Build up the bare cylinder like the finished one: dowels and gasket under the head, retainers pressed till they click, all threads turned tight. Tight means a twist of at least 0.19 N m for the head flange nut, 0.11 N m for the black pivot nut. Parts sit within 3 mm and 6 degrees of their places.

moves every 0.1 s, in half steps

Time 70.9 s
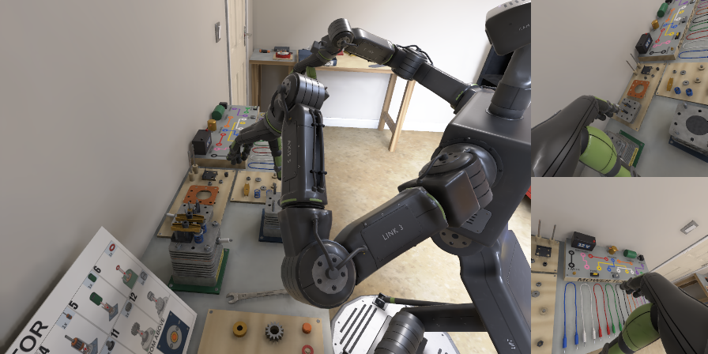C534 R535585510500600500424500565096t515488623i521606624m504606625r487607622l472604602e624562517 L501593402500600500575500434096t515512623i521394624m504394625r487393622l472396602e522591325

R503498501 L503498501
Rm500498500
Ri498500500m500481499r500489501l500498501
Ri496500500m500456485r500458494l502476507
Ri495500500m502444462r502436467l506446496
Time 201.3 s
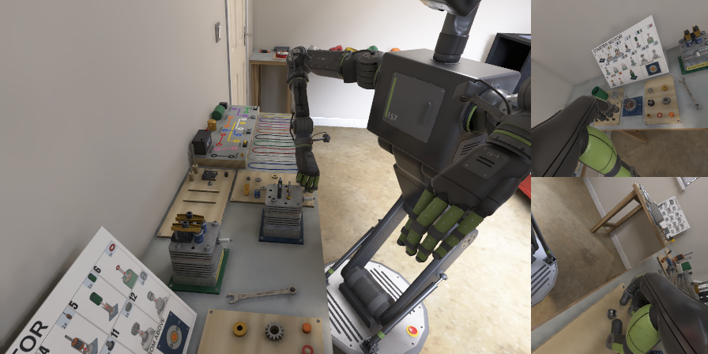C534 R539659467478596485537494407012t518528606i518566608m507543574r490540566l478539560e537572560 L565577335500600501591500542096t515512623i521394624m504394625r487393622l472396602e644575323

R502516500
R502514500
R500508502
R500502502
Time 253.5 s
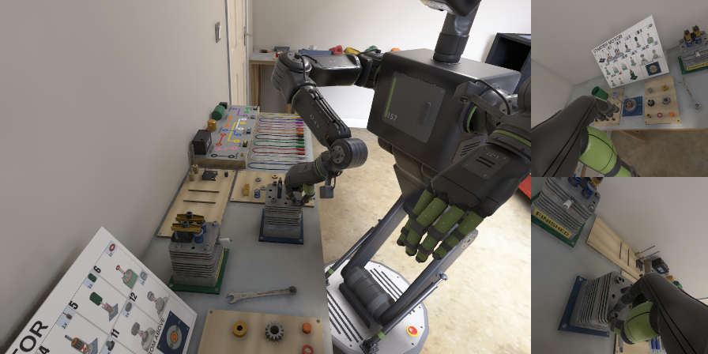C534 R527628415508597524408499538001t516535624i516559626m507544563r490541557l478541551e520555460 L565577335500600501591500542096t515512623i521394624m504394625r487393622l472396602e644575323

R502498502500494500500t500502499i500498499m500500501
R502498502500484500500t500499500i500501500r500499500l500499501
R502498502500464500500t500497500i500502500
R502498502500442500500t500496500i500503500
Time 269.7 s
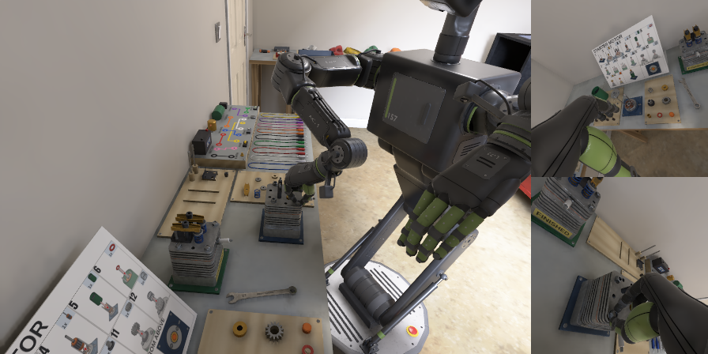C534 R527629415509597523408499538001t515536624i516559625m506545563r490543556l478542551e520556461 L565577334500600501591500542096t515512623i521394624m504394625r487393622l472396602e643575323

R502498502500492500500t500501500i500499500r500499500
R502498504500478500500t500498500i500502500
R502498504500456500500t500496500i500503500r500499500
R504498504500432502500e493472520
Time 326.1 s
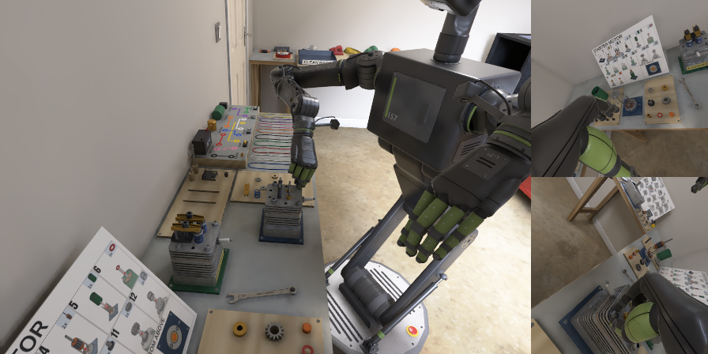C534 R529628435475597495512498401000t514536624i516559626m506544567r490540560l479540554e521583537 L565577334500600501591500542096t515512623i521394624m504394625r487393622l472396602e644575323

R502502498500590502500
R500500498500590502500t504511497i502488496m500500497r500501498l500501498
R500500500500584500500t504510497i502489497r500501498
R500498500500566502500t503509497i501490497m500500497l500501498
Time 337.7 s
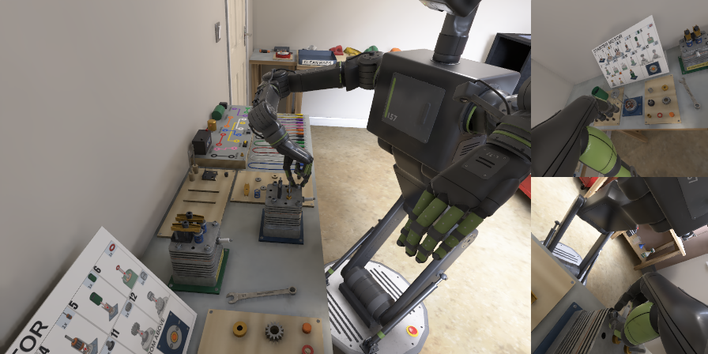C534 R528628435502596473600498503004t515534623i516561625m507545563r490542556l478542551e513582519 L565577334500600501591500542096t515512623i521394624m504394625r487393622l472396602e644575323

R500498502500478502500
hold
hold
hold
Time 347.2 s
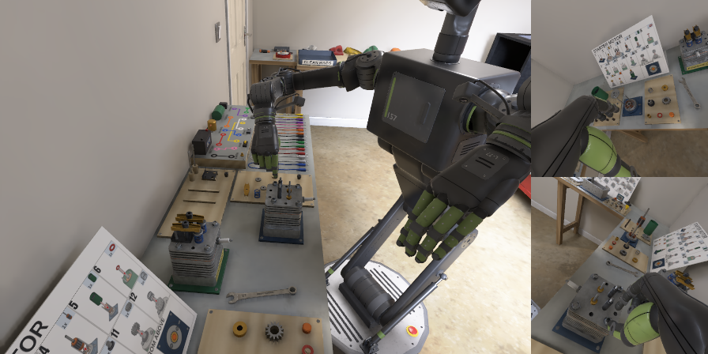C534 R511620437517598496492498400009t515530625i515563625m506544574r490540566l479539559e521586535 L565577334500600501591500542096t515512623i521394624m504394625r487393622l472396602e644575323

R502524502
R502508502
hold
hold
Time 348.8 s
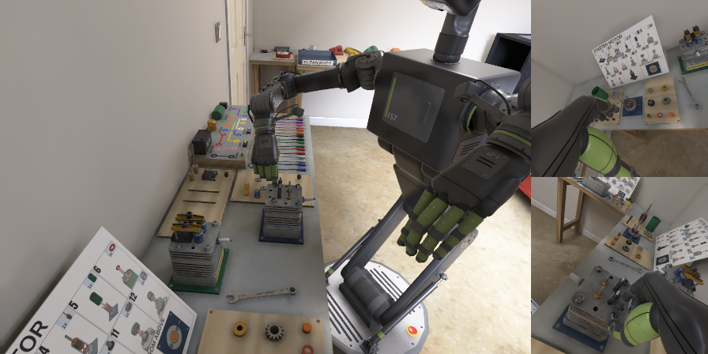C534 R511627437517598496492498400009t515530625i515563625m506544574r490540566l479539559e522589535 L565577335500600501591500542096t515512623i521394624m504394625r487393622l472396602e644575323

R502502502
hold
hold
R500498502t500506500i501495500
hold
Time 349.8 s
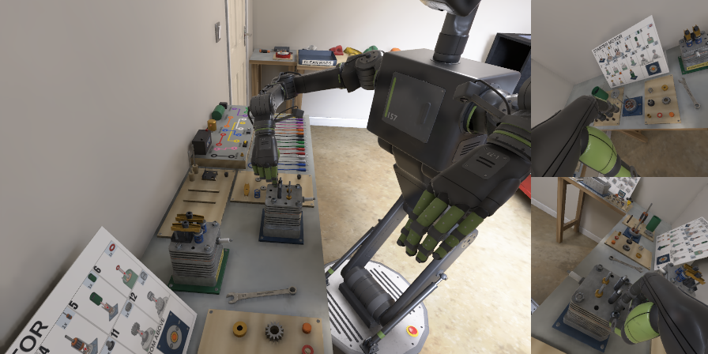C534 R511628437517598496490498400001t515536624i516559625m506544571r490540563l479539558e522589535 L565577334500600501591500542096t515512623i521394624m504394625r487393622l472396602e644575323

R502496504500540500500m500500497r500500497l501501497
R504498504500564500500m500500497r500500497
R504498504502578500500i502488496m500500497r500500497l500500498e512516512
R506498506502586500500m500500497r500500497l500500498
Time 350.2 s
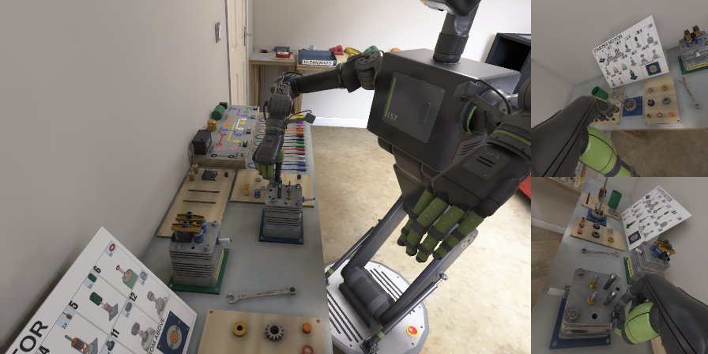C534 R512628437514598489445499417000t514536623i516559625m507544568r490540560l479540555e525590539 L565577335500600501591500542096t515512623i521394624m504394625r487393622l472396602e644575323

R506500504500594500500
R506500504500600502500t503511497m500500497r500501498l500501498
R506498504500604502500
R506498502500600500500m500500497r499501498l500501498
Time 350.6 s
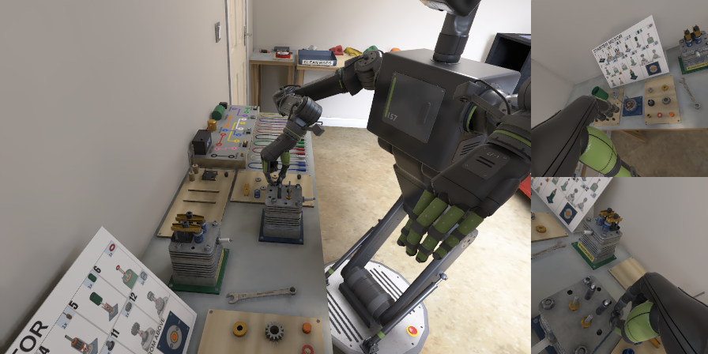C534 R512628437502598481403498477000t515536624i516560625m507544565r491541558l479540552e524600528 L565577334500600501591500542096t515512623i521394624m504394625r487393622l472396602e644575323

R506498502500576500500
R506498502502554500500
R508498500502544500500i502487495m500501499r500502499l500501499e472474447
R508500500502544498500e439404456
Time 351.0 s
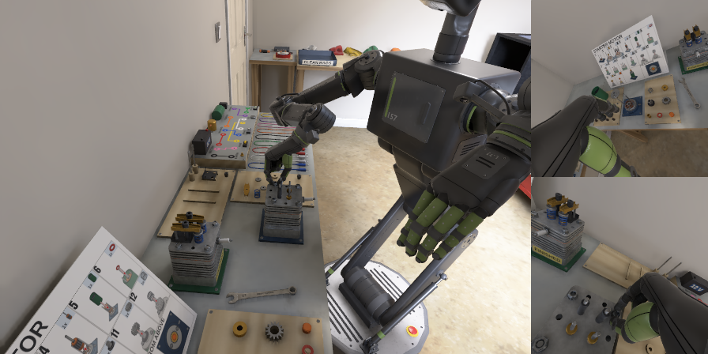C534 R512628436495598481402498518000t514538624i516561625m507545563r490542556l478541551e521603514 L565577335500600501591500542096t515512623i521394624m504394625r487393622l472396602e644575323

R506500502502548498500e432368448
R504498504502558498500e446364434
R502498504502554498500e470394433
R502498504502532500500
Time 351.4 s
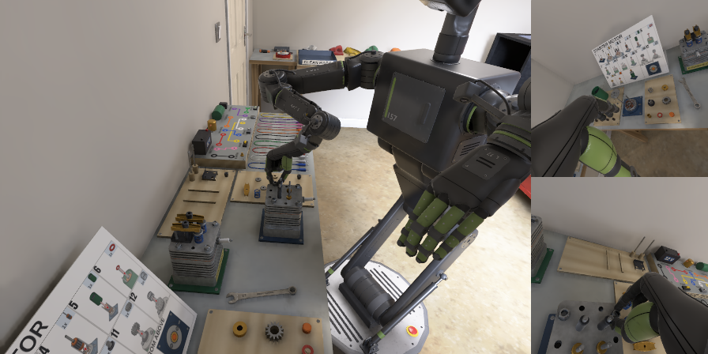C534 R512628436489598484415499552001t515537624i516560625m507545563r490543556l478542551e510577501 L565577334500600501591500542096t515512623i521394624m504394625r487393622l472396602e644575323

Re498484486
hold
R502496504500500498500
hold
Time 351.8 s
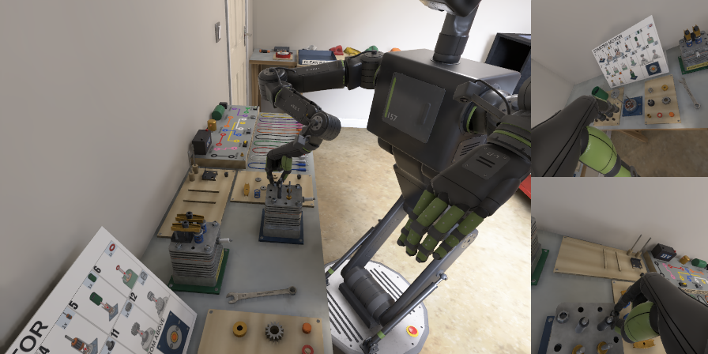C534 R512628436489598485416499554001t516537624i516560625m507545563r490543556l478542551e510575500 L565577335500600501591500542096t515512623i521394624m504394625r487393622l472396602e644575323

hold
R502498502500494500500t500506498i501491498
R502498502500484500500t500501500i500499500e496476510
R500496504500464500500t500498500i500502500e497460526
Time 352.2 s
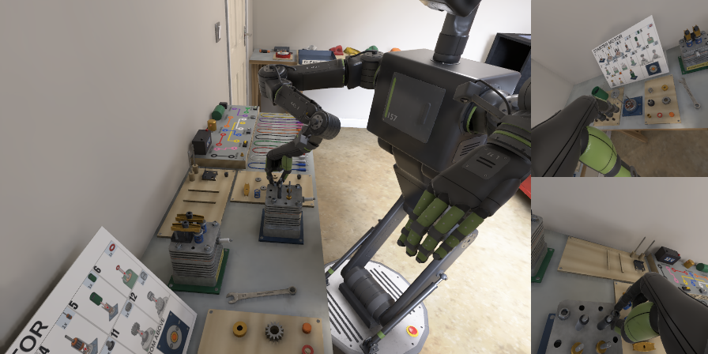C534 R512628436490598484411499546002t516536624i515561626m507545563r490543556l478542551e510573501 L565577334500600501591500542096t515512623i521394624m504394625r487393622l472396602e644575323

R500498504500444498500t500497500i500502499
R498498504500422498500
R498498506500408500500
R496498504500400502500
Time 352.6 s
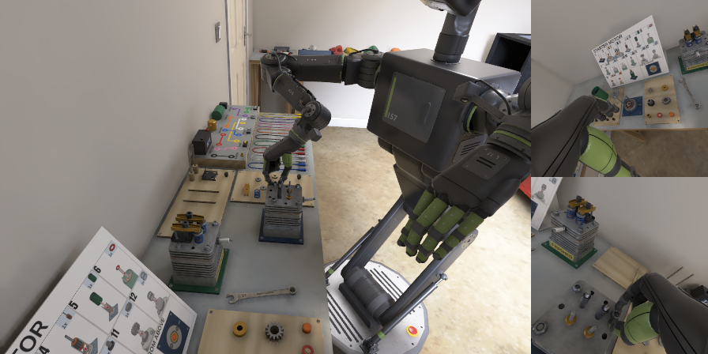C534 R512628437501598482401499487006t516534624i515564625m507545563r490543556l478542551e511567517 L565577334500600501591500542096t515512623i521394624m504394625r487393622l472396602e644575323

R498498502498400500500
R498496502498404500500e531474585
R498498502498410500500t500498500m500500502r500499501l500499501
R496498500498422498500i500499500
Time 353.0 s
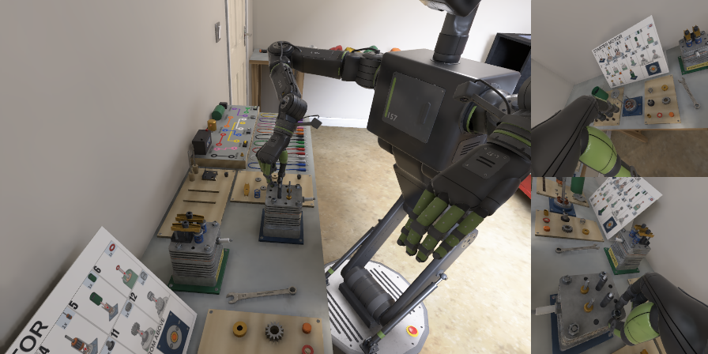C534 R512628437512599487432499426007t516533624i515564625m507545563r490542556l478541551e517562535 L565577335500600501591500542096t515512623i521394624m504394625r487393622l472396602e644575323

R496496500498436498500
R498496500498442500500r500500501
R498498500500444502500
R498498500500444502500i500499500
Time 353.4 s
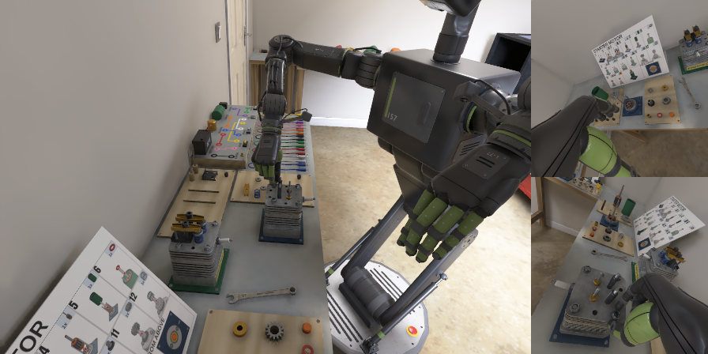C534 R511628437516599494470499405007t516532624i515563625m507545564r490542557l478541552e518558536 L565577335500600501591500542096t515512623i521394624m504394625r487393622l472396602e644575323

R500498500500446500500m500499501r500500501l501500501
R502498500498462500500t500499500m500499505r500500503l500500503
R502498500498482500500m500500504r500499504l500499503
R504498502m500501504l501498506
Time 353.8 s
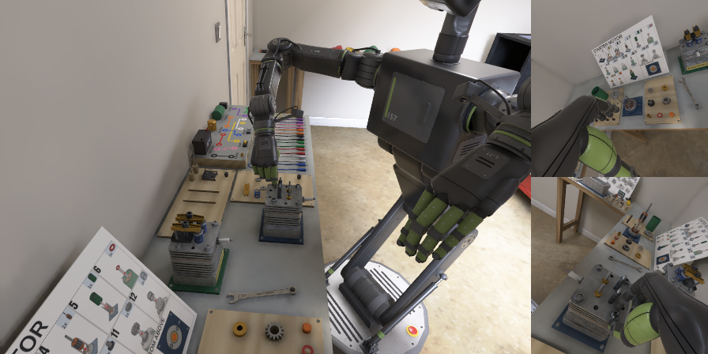C534 R511628437517599497492498400008t516531624i515563625m507544568r490541561l478540554e517559534 L565577334500600501591500542096t515512623i521394624m504394625r487393622l472396602e644575323

Ri500500501m499501504
Rt500499500m499500502r500500502l501499504
R500498502m500500502r500500502
Rt499504501i500495500m500499504r500499504
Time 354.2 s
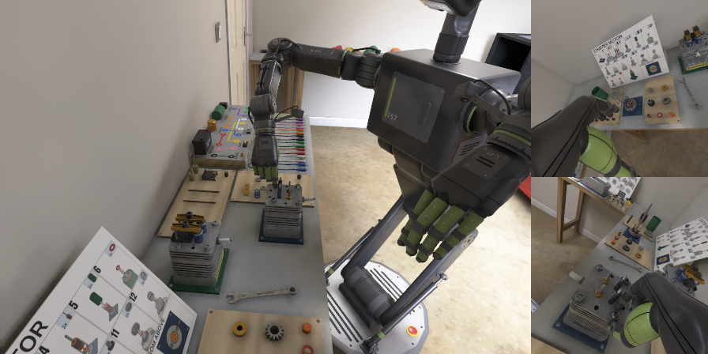C534 R511628437517599497492498400009t516530624i516563626m506545571r490541563l479539559e517559534 L565577335500600501591500542096t515512623i521394624m504394625r487393622l472396602e644575323

Rt499504500
Rt499504500
Rt500501500
R502498502502508500500t500502500i500498499
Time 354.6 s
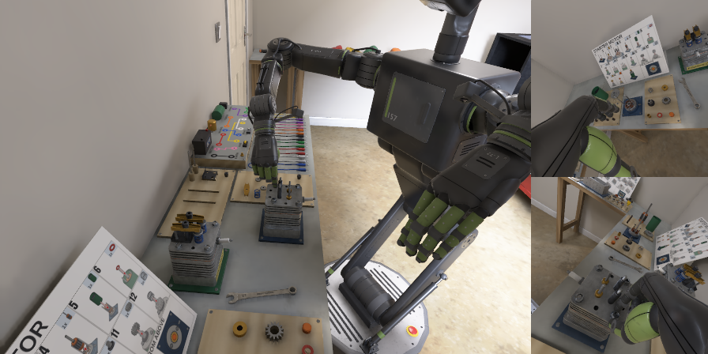C534 R511628437517599497491498400003t515534625i515560626m506544575r490540566l479539559e517559534 L565577334500600501591500542096t515512623i521394624m504394625r487393622l472396602e644575323

R502500504502530500500i500497499
R502500506500548500500e509488516
R504498506500556500500t501503499i501497499e509514520 Le500500500
R504498504500558500500i501496499e507540518 Le502500500
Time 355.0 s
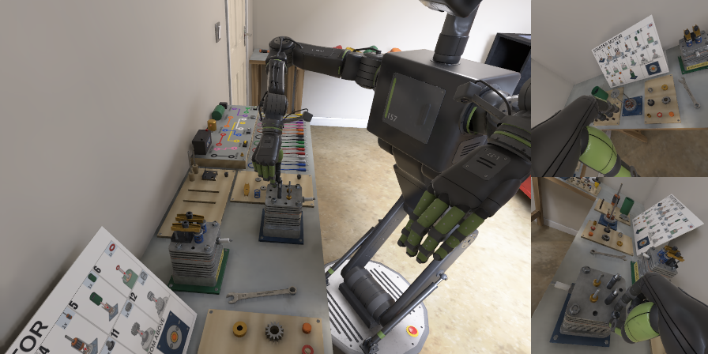C534 R512628437515599492458499409003t515535624i516561626m506544575r490540566l479539559e518559537 L565577334500600501591500542096t515512623i521394624m504394625r487393622l472396602e644576323

R502500504500560500500
R502500504500566500500i500495499
R502498504500578500500i500494499
R502500504498590502500i500493498
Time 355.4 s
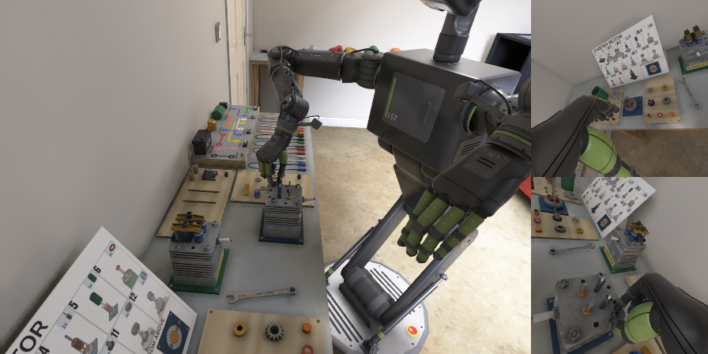C534 R512628436509598485418499443002t515535624i516561626m506544575r490540566l479539559e517566535 L565577334500600501591500542096t515512623i521394624m504394625r487393622l472396602e644575323

R502500504500598502500
R504500504500602500500t500503500i501493498
R506498504500604500500i501493498e472530383
R506498504502602500500e478512381
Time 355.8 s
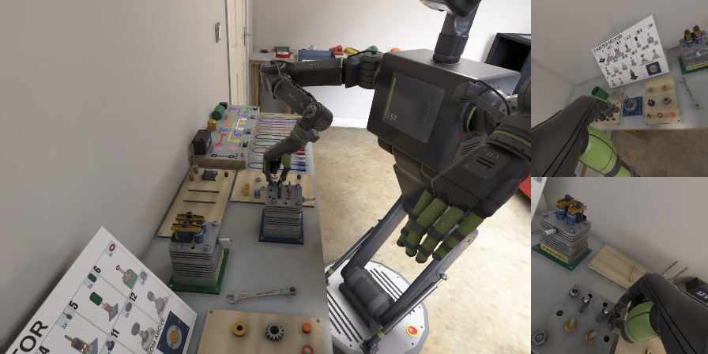C534 R512628436496598481401499515002t516535625i516560626m506544575r490540566l479539559e511573516 L565577334500600501591500542096t515512623i521394624m504394625r487393622l472396602e644575323

R506500502502588500500i501492497e486488390
R506498502502568500500t499504499e491468418
R504498504502538500500
R504498506502514498500i501491498
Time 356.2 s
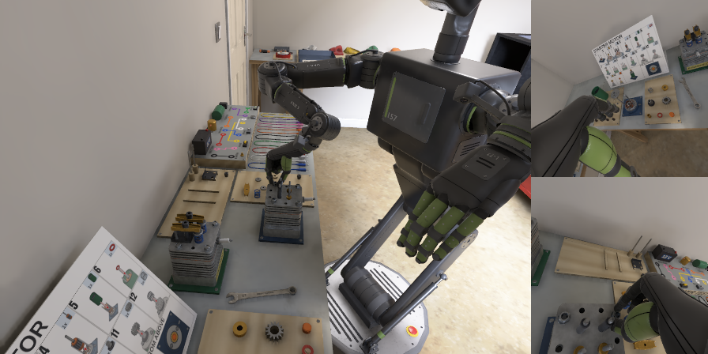C534 R512628436488598485416498554002t515535625i516560626m506544575r490540566l479539559e509570499 L565577334500600501591500542096t515512623i521394624m504394625r487393622l472396602e644575323

hold
Ri501491497
Rt499504498i501490497
Rt499505498
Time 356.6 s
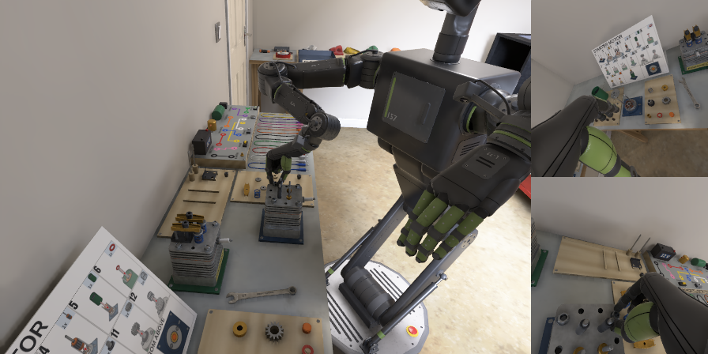C534 R512628436489598485416499554002t515534625i516559626m506544575r490540566l479539559e509570499 L565577334500600501591500542096t515512623i521394624m504394625r487393622l472396602e644575323

Rt499499498i501496497
R504498504502492498500
R504498504500482498500t499498499i500497497
R502498504500462500500t499498500i500497498
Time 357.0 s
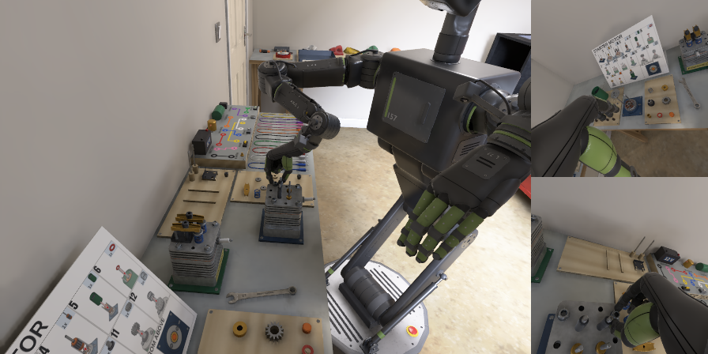C534 R512628436490598484411499546004t515533623i516560624m506544575r490540566l479539559e509570500 L565577334500600501591500542096t515512623i521394624m504394625r487393622l472396602e644575323

R500498504500440500500t500497501i500498499e500470558
R498498504500418498500
R498498504500404498500i500499500
R498498504500400498500e528476615
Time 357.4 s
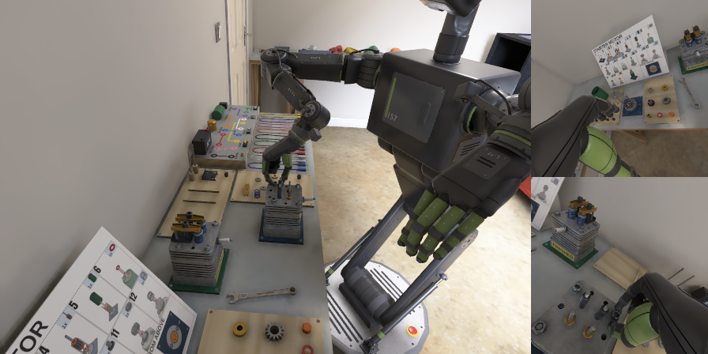C534 R512628437501598482401499486007t515530624i516561624m506544575r490540566l479539559e511565517 L565577335500600501591500542096t515512623i521394624m504394625r487393622l472396602e644575323

R498498502500398500500i500499500
R500498502498400500500i500499500e533472587
R500498502498404498500 Le502498500
R498496500498422498500i499499500e515458524
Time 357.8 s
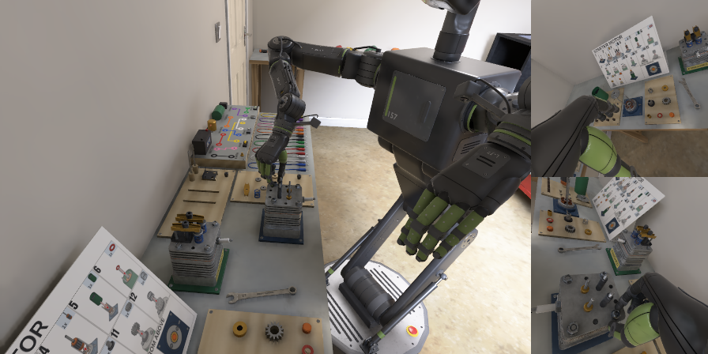C534 R512628437512599488435499424008t515530624i515562625m506544575r490540566l479539559e517558534 L565577335500600501591500542096t515512623i521394624m504394625r487393622l472396602e644575323

R498498500498440500500i499499500
R498496500498450500500
R498498500498452500500i499500500
R498498500500454500500e496492490
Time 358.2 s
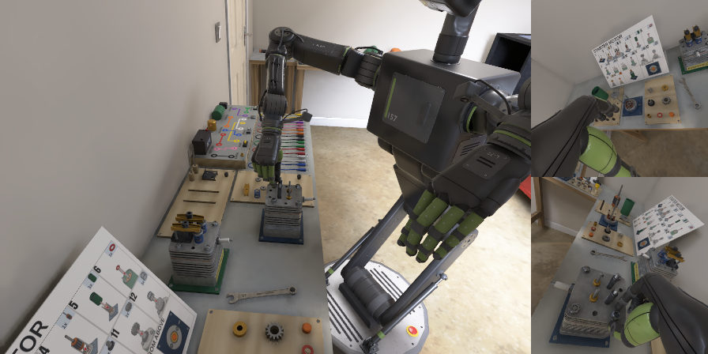C534 R511628437516598493468498405008t515530624i515562625m506544575r490540566l479539559e517551534 L565577334500600501591500542096t515512623i521394624m504394625r487393622l472396602e644575323

R498498500500454500500e494526496
R500498500500456500500i500501500
R502498502498474500500
R504498502498490500500
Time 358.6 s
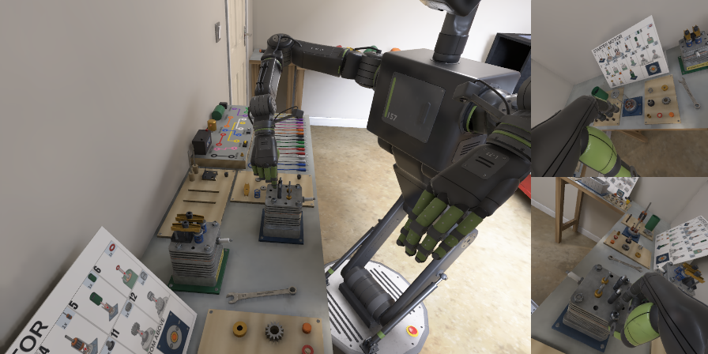C534 R511628437517598497491498400008t515530624i515563625m506544575r490540566l479539559e516556533 L565577335500600501591500542096t515512623i521394624m504394625r487393622l472396602e644575323

hold
hold
Rt500505500i500496500
R502498502502500502500
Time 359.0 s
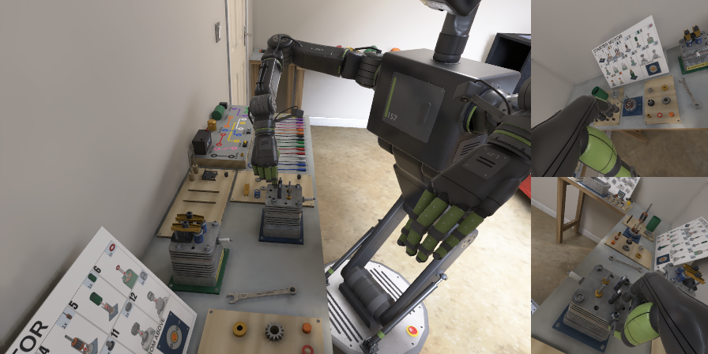C534 R511628437517598497492498400005t515532624i515561625m506544575r490540566l479539559e516556533 L565577335500600501591500542096t515512623i521394624m504394625r487393622l472396602e644575323

Ri500496500
R502498504500504500500t501503499i501496499m500500499
R500498504500522500500t501507497i501492497m500500497r500500497l500501498
R502500504500542500500t501509497i501491496l501500497
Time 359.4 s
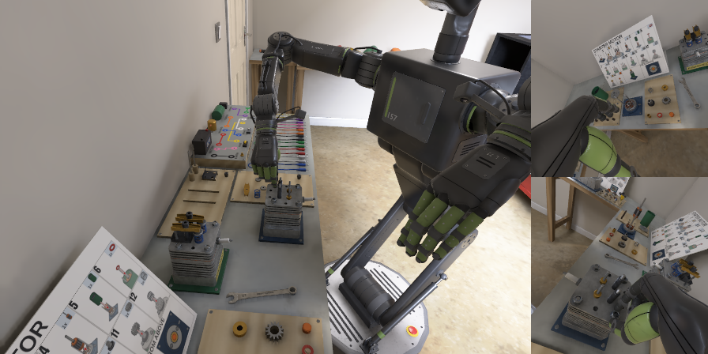C534 R511628437516599496481499402002t515535624i516560625m506544573r490540564l479539558e517555533 L565577334500600501591500542096t515512623i521394624m504394625r487393622l472396602e644575323

R504498504500550500500i501490496m500500497r500500497l501500497e506488512
R504498504500552500500m500500497r500500497l501501497
R502498504498554500500t502508498i502490497m500500497r500500497l501500497
R502498504498552500500t502509497i502488496m500500497r500500497l500500498
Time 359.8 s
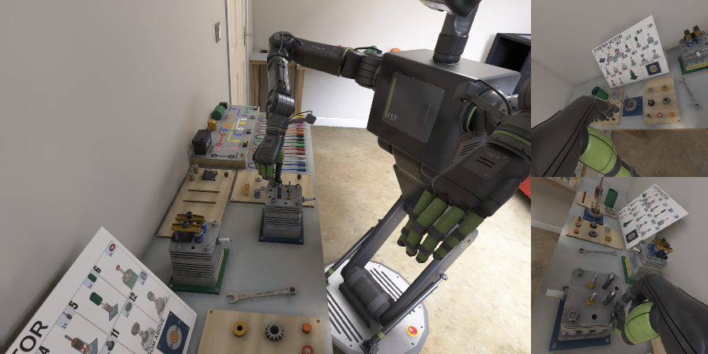C534 R512628437513598489445498416002t514536623i516560625m506544570r491540561l480539554e518555535 L565577334500600501591500542096t515512623i521394624m504394625r487393622l472396602e644575323

R504498504500560500500t502510497m500500497r500500497l500500498
R504498504500578500500t502511497i502487496m500500497l500501498
R506498504500590500500m500500497r499501498e474522449
R506498502500598500500m500500497
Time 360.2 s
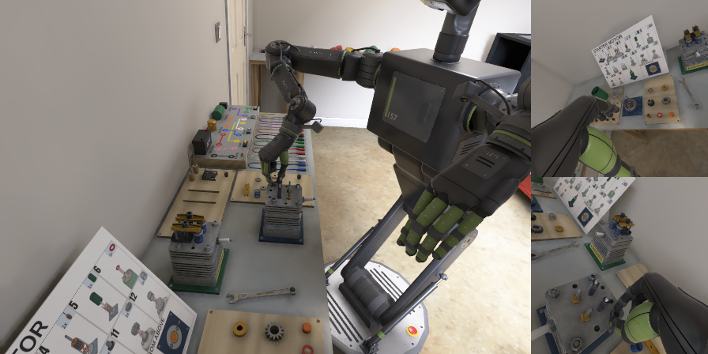C534 R512628437506598483408499461001t515537624i516560625m506544566r490540558l479540552e515561530 L565577335500600501591500542096t515512623i521394624m504394625r487393622l472396602e644575323

R506498502500602500500i502486495m500500497r500501499l500501499e467522393
R506500500500604500500
R506498500502600500500e482526383
R506498500502586500500t502511496m500501499r499501499l500501499
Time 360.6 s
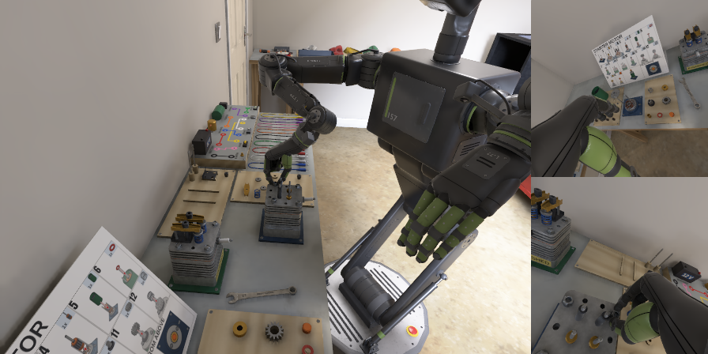C534 R512628436493598482406499534001t515536624i516559625m506544564r491541557l479541552e509566508 L565577334500600501591500542096t515512623i521394624m504394625r487393622l472396602e644575323

R506498500502566500500e498512428
R504498502502536500500
Rr500502499
hold
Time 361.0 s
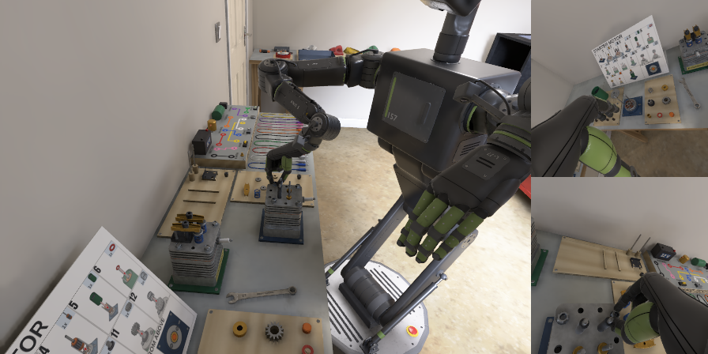C534 R512628436489598485416499554002t515536624i516559625m506545563r490542556l478542551e509568498 L565577334500600501591500542096t515512623i521394624m504394625r487393622l472396602e644575323

hold
R502498502502494500500t501507498i501492497
R502498502500484500500t500502500i500498500r500499500
R502498504500464498500t500498500i500501500
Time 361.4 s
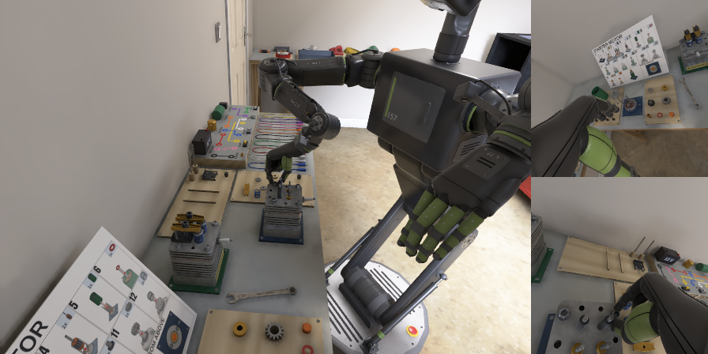C534 R512628436490598484411499546002t515536624i516561626m506545563r490543556l478542551e509568499 L565577334500600501591500542096t515512623i521394624m504394625r487393622l472396602e644575323

R500498504500444498500t500497500i500502500e500474556
R498498504500422500500
R498498504498408500500
R498498506498400500500e526474615
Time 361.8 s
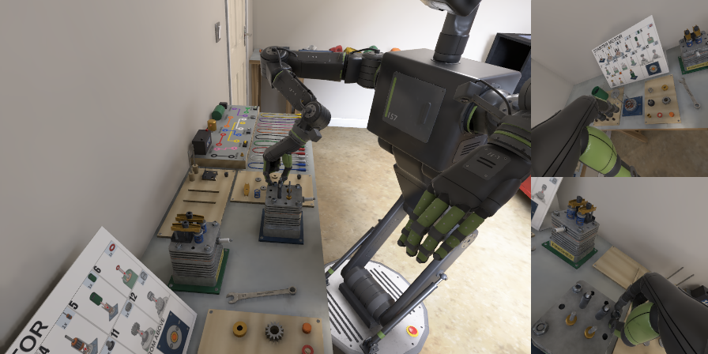C534 R512628436501598482401499487006t515533624i516563625m506545563r490542556l478542551e511563516 L565577334500600501591500542096t515512623i521394624m504394625r487393622l472396602e644575323

R496498504500400500500
R498498502500402500500
R498498500500406498500e526468555
R498498500498424498500e515456524
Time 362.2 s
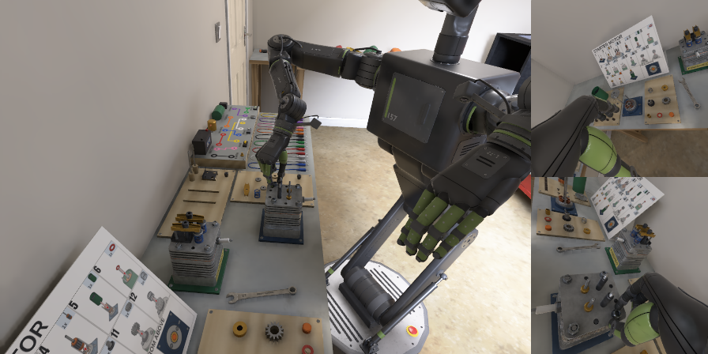C534 R512628437512599488433499425006t515533624i516563625m506545563r490542556l478542551e516557533 L565577335500600501591500542096t515512623i521394624m504394625r487393622l472396602e644576323

R496496500498442500500
R498496500498452500500
R500498500500454500500
R498498500500456502500
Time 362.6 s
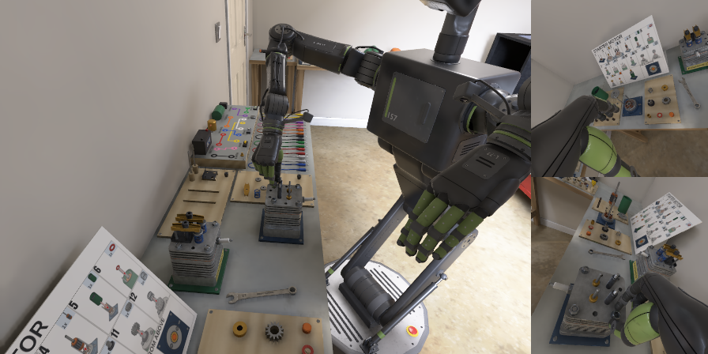C534 R511628437515599493465499406006t515533624i516563625m506545563r490542556l478542551e517549532 L565577335500600501591500542096t515512623i521394624m504394625r487393622l472396602e644575323

R498498500500456502500e496512498
R500498502500456500500i500499500e494550504
R502498502498466498500
R502498502498482500500
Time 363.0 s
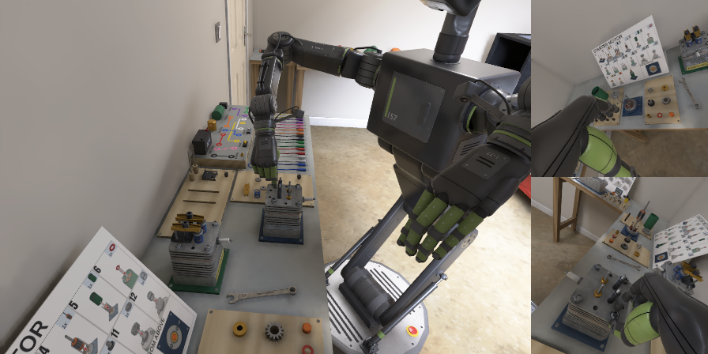C534 R511628437517599497491498400006t515533624i516562625m506545563r490542556l478542551e516555533 L565577335500600501591500542096t515512623i521394624m504394625r487393622l472396602e644575323

R504498502t500499500m500500502r500500503l500499501
Rt500498500i500501500m500498506r500499503l501497503
Rr500499503l501498505
Rt500500501i499499499m500499509r500498508l501498508
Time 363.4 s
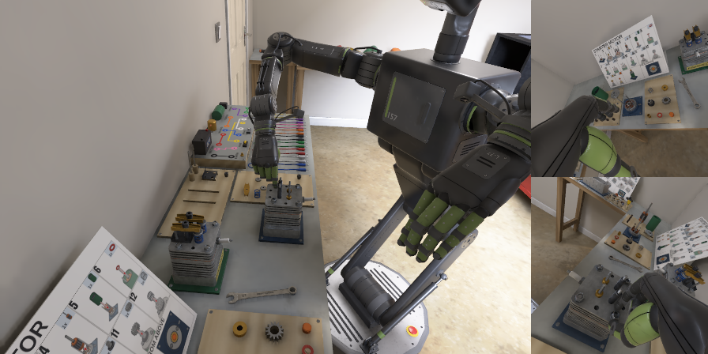C534 R511628437516599497492498400007t515531624i516563625m507543568r490541559l479539555e516555533 L565577335500600501591500542096t515512623i521394624m504394625r487393622l472396602e644575323

Rt500505499i500493498m500500505r500499506l500500505
R502498502500500498500t500504500i500496500m500500505r500500505l500500504
Rt500501500i500502501
R502500502500512500500t500503499i500498499m500500501l501500500
